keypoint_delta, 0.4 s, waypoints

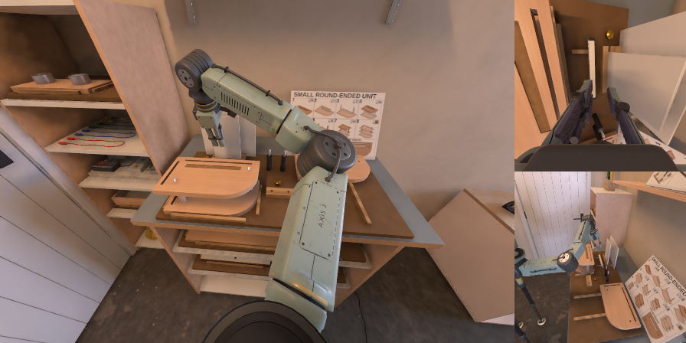R -138 307 553, 3 93 35, 8 -36 93, 25. Base. Head 5 40. Camera 489, 0 64 77, 100 0 0

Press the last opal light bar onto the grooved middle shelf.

R505530562494502419494531425 B500500500
